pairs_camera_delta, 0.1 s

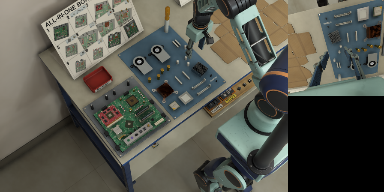R 224 -202 1698, 1 46 89, -75 59 -30, 61. Base. Camera 1521, -2 -47 -88

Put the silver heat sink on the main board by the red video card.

position x=+22 y=+39 z=+3 rotation rx=-0.4 ry=-2.2 rz=-5.0 | base forward=+0 left=+0 turn_left=+0.0
